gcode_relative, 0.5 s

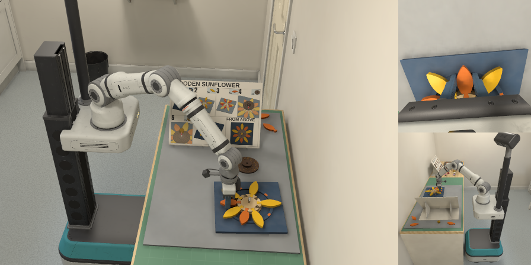R 606 -384 39, 1 0 -100, -6 100 0, 34. Base. Camera 550 -1638 1339, -4 79 -61, 100 6 1

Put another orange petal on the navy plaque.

G91 G1 X0.0 Y0.0 Z0.0 A0.0 B0.0 C0.0 S48.6
